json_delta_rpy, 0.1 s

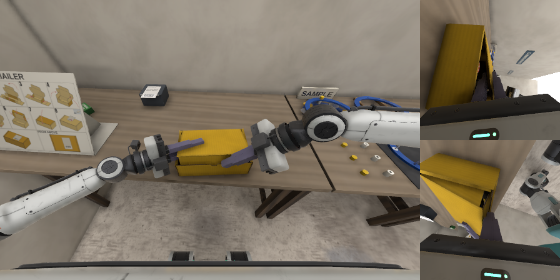R 381 -53 870, 9 67 -74, -99 -4 -16, 0. L 454 35 874, 46 -88 -14, 27 -1 96, 15. Base. Head 0 49. Camera 147 0 1250, 66 0 -75, 0 -100 0

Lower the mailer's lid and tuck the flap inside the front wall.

{"left": {"position": {"x": -7.1, "y": 14.3, "z": 2.2}}}
